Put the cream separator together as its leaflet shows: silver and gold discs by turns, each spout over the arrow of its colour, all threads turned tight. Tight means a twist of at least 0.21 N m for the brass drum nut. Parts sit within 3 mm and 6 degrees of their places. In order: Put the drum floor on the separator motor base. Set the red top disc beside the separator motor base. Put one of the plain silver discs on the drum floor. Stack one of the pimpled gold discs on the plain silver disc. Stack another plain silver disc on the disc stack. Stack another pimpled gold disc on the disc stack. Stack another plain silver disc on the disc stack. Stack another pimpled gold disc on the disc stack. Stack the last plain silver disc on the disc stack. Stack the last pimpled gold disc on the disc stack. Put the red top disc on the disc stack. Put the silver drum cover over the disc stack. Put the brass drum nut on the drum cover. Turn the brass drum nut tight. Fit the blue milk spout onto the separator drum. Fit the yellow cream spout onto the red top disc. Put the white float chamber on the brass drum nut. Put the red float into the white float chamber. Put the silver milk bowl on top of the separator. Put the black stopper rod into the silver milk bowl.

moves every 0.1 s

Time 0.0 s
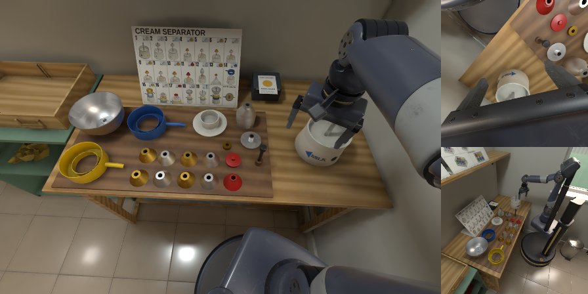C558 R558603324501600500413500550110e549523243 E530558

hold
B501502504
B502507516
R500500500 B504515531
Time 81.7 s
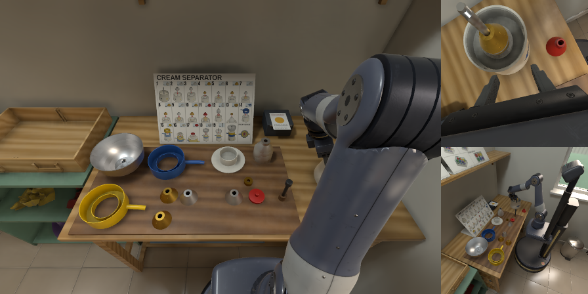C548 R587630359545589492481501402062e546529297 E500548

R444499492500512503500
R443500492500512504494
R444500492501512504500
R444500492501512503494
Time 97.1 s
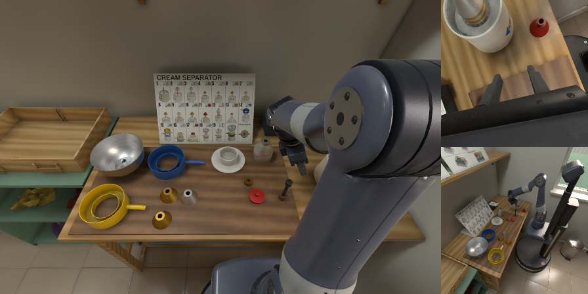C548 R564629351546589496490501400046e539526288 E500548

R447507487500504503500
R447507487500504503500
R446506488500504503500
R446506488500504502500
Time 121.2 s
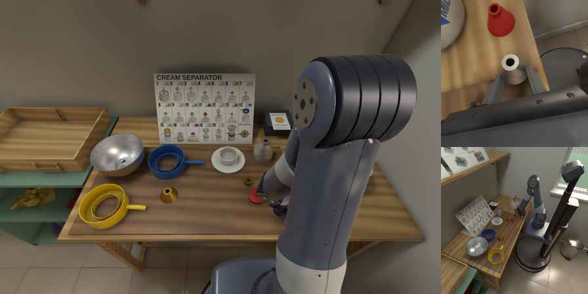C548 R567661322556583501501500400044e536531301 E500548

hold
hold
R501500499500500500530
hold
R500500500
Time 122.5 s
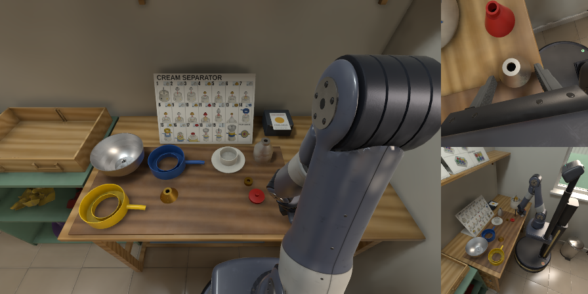C548 R569662322545589500501499400074e541529297 E500548

R510503501501500513500
R507505501501499510500
R503507500
R500506500500500501500
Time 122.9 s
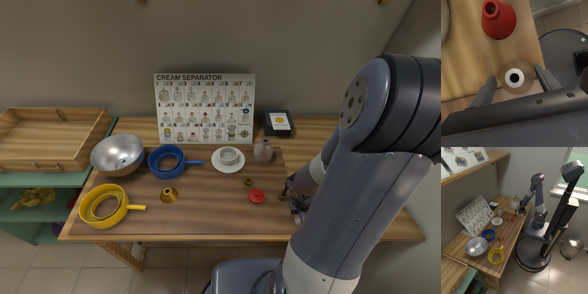C548 R572664322532595501501500400074e547529296 E500548

hold
hold
hold
R500500499500500500494
hold
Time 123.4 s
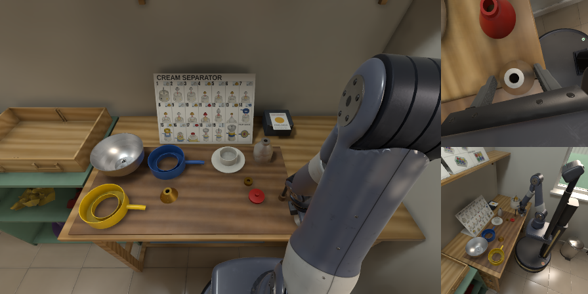C548 R572665322532595500501500400068e547529297 E500548

R501500500500500500494
hold
R500500500500500500494
hold
R500500499500500500494
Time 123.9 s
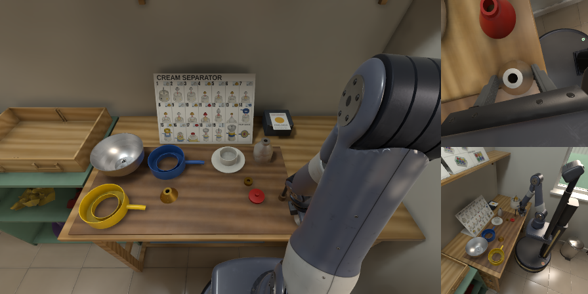C548 R572665322532595501501500400064e547529297 E500548

hold
hold
hold
R500493500
R501484500
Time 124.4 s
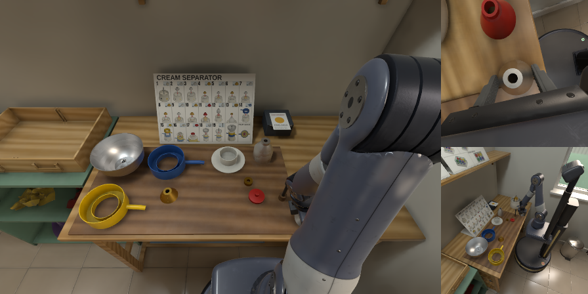C548 R572663322532595500501500400064e547529295 E500548

R503472502
R506460506
R511453511500500499500
R517452516500500497500
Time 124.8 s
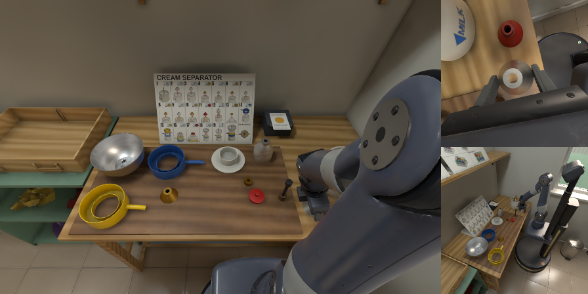C548 R575645326533594501501500400064e543524278 E500548

R524456521500500496500
R528459526500500496500
R531463528500500496500
R532465529500500495500
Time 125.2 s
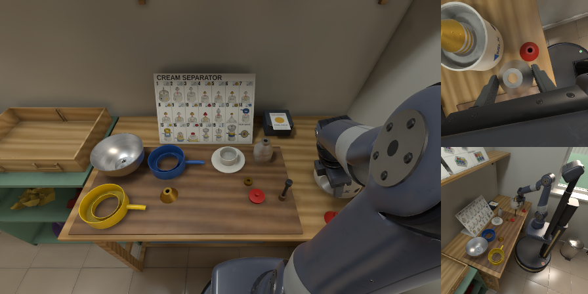C548 R587628337538593501501500400064e542523273 E500548

R533466530500500495500
R533466530500500495500
R534465531500500495500
R532467530500500495500
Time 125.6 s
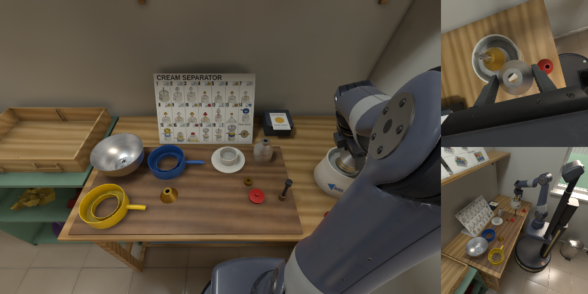C548 R601613350544590500501500400064e545524279 E500548

R532471530500500495500
R530478528500500496500
R524491522501500496500
R518505515501500497500
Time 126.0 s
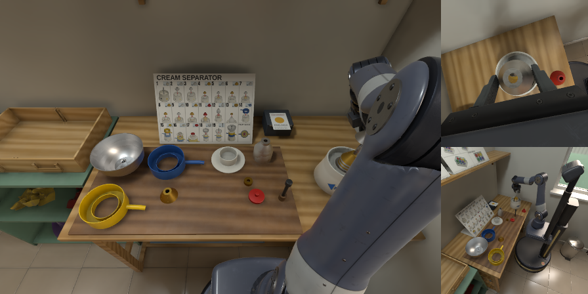C548 R612606361549587500501500400064e550527288 E500548

R509520508
R503528503
R500525500
R500517499
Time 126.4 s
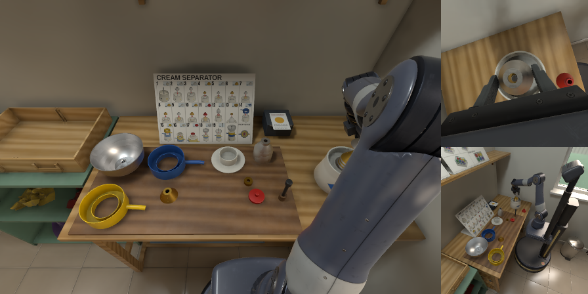C548 R614616362550587501501500400064e553529294 E500548

R500509499
hold
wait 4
R499499499
hold
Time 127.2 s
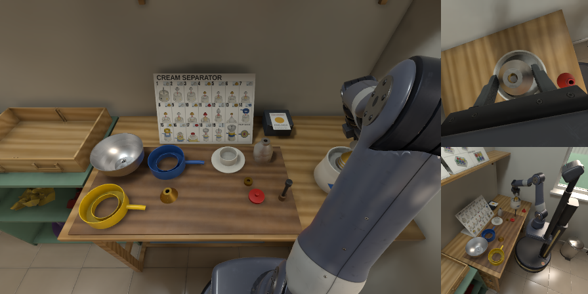C548 R614617362550587501501500400064e553529294 E500548

hold
hold
R500502500
R499505500
R499509500
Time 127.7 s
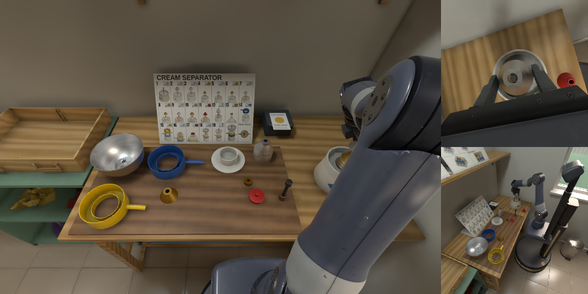C548 R614618362550587501501500400064e553530295 E500548

R500512500
R500518500
R500522499
R500521499
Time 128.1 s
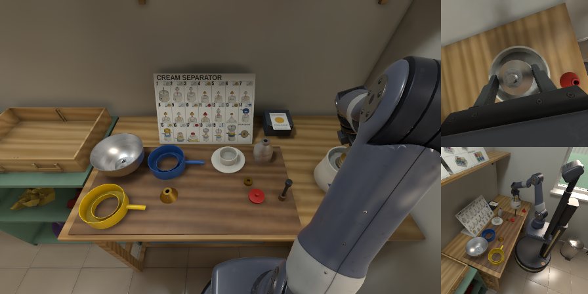C548 R614626362550587501501500400064e555531298 E500548

R500514499
R500509499
R500506499
hold
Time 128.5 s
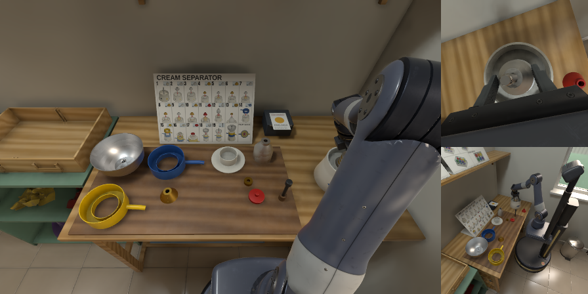C548 R614631362550587501501500400064e556532300 E500548

hold
R500501499500500500510
hold
hold
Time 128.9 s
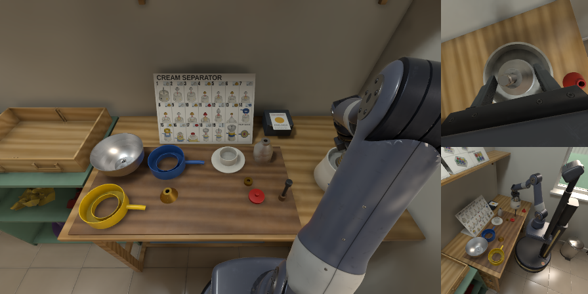C548 R614631362550587501501500400074e556532300 E500548

R500499500
R500498500
R500493500
R498486499
